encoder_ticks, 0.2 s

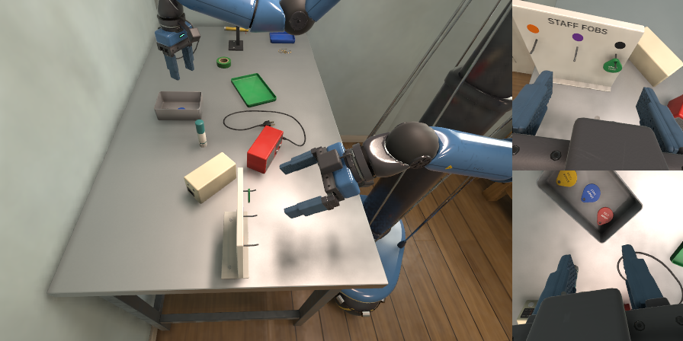R joints 34 34 72 0 -106 30, 534 -524 179, 0 0 -100, -90 -43 0, 52. L joints -27 -7 112 4 -50 -4, 513 -14 184, 71 -41 -57, -50 -86 0, 94. Torso joints 817. Base. Camera 738 192 615, -35 -51 -79, -85 53 4
2437,2437,2863,2049,843,2391,52,1745,1966,3324,2093,1479,1998,94,817,0,0,2048

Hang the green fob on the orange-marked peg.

2437,2438,2864,2049,840,2391,52,1745,1967,3326,2093,1476,1998,94,810,0,0,2048
